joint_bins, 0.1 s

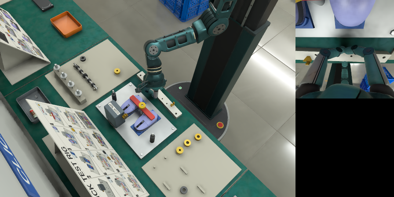R joints 23 -4 84 41 -78 88, 352 -41 10, -1 0 -100, -49 -87 0, 21, tips 0 -6 151, 7 4 143, -37 21 152. Torso joints 838. Base. Camera 810 405 1051, -35 -37 -86, -76 65 3

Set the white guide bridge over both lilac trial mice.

128 127 131 128 126 130 11 128 128 128 128 128 128 128 128 128 128 128 128 128
